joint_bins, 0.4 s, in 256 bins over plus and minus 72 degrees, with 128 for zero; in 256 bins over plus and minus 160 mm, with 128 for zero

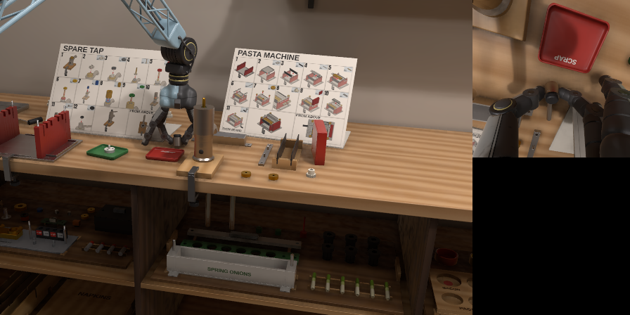R joints 26 54 5 80 -4 46 -125, 789 -302 29, 0 2 -100, -25 97 2, 20, tips 0 -22 175, 30 97 176, 0 21 177, -30 96 176. Torso joints 558. Camera -794 -851 600, 91 21 -35, 23 -97 3

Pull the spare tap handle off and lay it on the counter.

128 128 128 128 128 128 127 13 128 102 141 128 128 128 128 166 150 128 128 128 128
